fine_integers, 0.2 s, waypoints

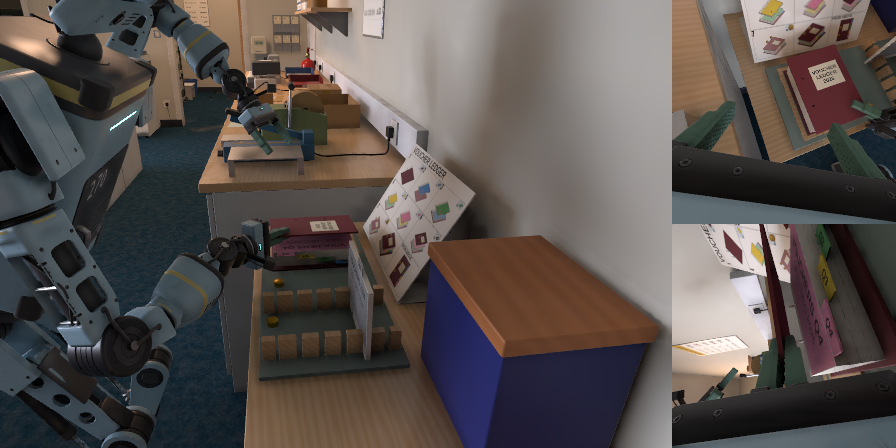R 459 140 94, 71 70 -8, 0 -12 -99, 5. L 457 373 265, 56 -32 -76, -50 -86 0, 110. Base. Camera 445 -911 591, 13 90 -41, 99 -14 1
45943,13974,9374,-15876,5921,-6654,464,45744,37268,26505,26968,-7304,9879,11000,0,0,0

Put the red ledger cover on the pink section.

45941,13978,9252,-15843,5896,-6675,0,45733,37259,26504,26966,-7301,9874,11000,0,1,0
